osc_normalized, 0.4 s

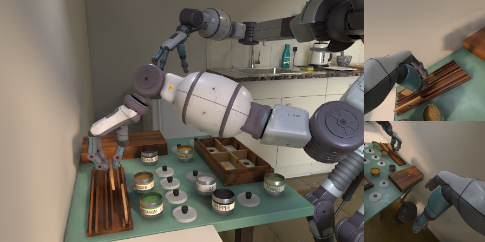R 660 -417 1052, 1 0 -100, 94 34 1, 119, tips 21 -14 152, 30 130 154, 6 130 155. L 948 85 863, 1 0 -100, -100 0 -1, 1, tips 21 -48 153, 33 -69 155, 9 -69 154. Base. Camera 940 857 1196, -23 -93 -28, -97 25 -1

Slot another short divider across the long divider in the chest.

[0.000, 0.000, 0.000, 0.000, 0.000, 0.000, -1.00, 0.000, 0.000, 0.000, 0.000, 0.000, 0.000, 0.000, 0.000, 0.000, -0.377, -0.016, 0.062, 0.007, -0.008, -0.401, 1.00, 0.000, 0.000, 0.000, 0.000, 0.000, 0.000, 0.000, 0.000, 0.000, 0.000, 0.000, 0.000]
